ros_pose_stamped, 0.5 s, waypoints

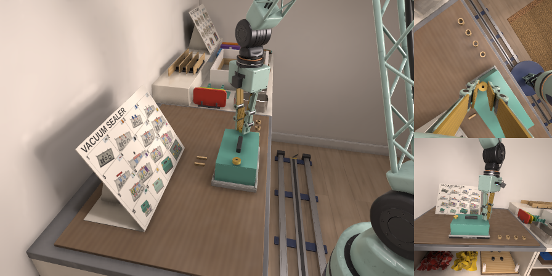R 438 -440 138, 0 0 -100, -76 65 0, 25. Base. Camera 383 480 674, 17 -82 -55, -98 -22 2
pose: {position: {x: 0.4377, y: -0.4399, z: 0.1377}, orientation: {x: -0.416, y: 0.909, z: 0.000, w: 0.001}}
gripper: {position: 0.0252}
base: {forward: 0.0000, left: 0.0000, turn_left: 0.000}

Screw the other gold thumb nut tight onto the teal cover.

pose: {position: {x: 0.4377, y: -0.4399, z: 0.1377}, orientation: {x: -0.011, y: 1.000, z: 0.000, w: 0.001}}
gripper: {position: 0.0220}
base: {forward: 0.0000, left: 0.0002, turn_left: 0.000}
